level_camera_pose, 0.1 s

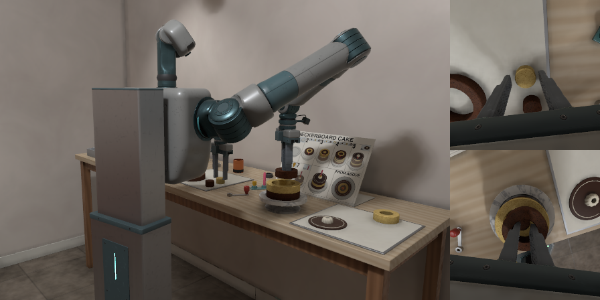R 244 322 1430, 1 100 -1, 26 -1 -97, 19. L -20 436 1802, 0 100 -1, 69 0 -72, 56. Base. Camera 475, 0 17 99, 100 -1 0
R561580608501600499526499403019 L495609700500600499569500428056 B500500500

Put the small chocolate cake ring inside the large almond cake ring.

R558585608500600500526500403022
